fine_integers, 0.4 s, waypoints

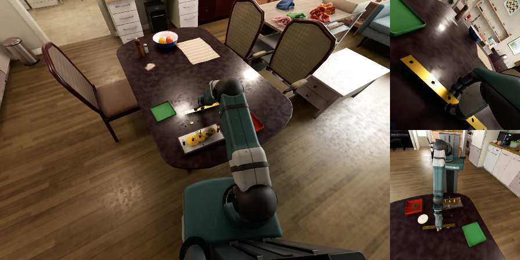R 735 59 26, 5 -11 -99, 97 23 2, 19, tips 15 29 124, 24 62 126, 7 63 125. Base. Camera 10 168 863, 54 -4 -84, -8 -100 0
73520,5888,2562,18871,23732,-877,1853,1504,2882,12443,2390,6204,12579,702,6265,12520,0,0,0

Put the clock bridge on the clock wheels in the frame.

62189,7296,11199,18574,24012,-773,384,1775,5086,11733,2197,5053,12211,622,5324,12103,-2,1,-1
